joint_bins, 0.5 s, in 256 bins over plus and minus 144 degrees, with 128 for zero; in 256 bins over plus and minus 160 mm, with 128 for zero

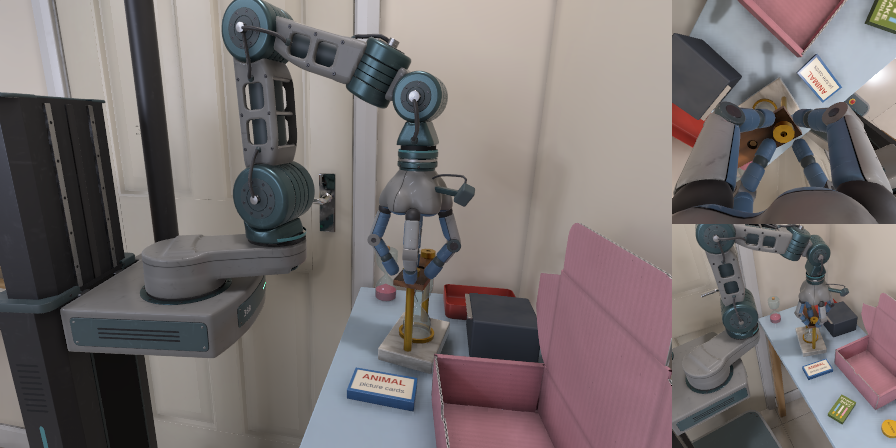R joints -16 35 -11 130 0 61 172, 460 -34 177, 0 0 -100, -99 17 0, 39, tips 0 -29 157, 29 0 158, 0 29 158, -29 0 157. Torso joints 568. Base. Camera 388 -638 406, -8 96 -26, 100 8 0

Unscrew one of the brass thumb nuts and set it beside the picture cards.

128 128 128 128 128 128 128 47 128 131 128 124 128 128 128 124 128 131 128 128 128 128 128 128
